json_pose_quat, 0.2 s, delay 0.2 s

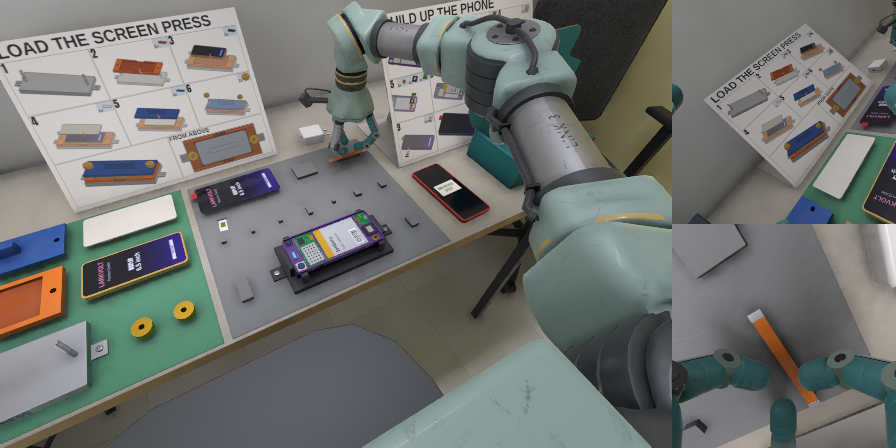R 629 -340 831, 0 0 -100, 49 -87 0, 22, tips 0 -19 133, 16 10 133, -16 9 132. L 503 277 1047, 75 -66 -6, -66 -75 -1, 142, tips 0 82 147, 71 -41 147, -71 -41 147. Base. Head -27 49. Camera 94 -34 1283, 58 -30 -76, -45 -89 0
{"right": {"position": [0.629, -0.340, 0.831], "rotation": [0.001, 0.967, 0.256, 0.000], "gripper": 0.022, "thumb": [0.000, -0.019, 0.133], "index": [0.016, 0.010, 0.133], "middle": [-0.016, 0.009, 0.132]}, "left": {"position": [0.503, 0.277, 1.047], "rotation": [0.240, 0.680, -0.261, 0.642], "gripper": 0.142, "thumb": [0.000, 0.082, 0.147], "index": [0.071, -0.041, 0.147], "middle": [-0.071, -0.041, 0.147]}, "base": [0.000, 0.000, 0.000], "head": [-0.471, 0.855]}

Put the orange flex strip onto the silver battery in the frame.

{"right": {"position": [0.629, -0.339, 0.807], "rotation": [0.001, 0.966, 0.257, 0.001], "index": [0.016, 0.009, 0.133], "middle": [-0.017, 0.009, 0.132]}, "left": {"position": [0.503, 0.277, 1.046]}}
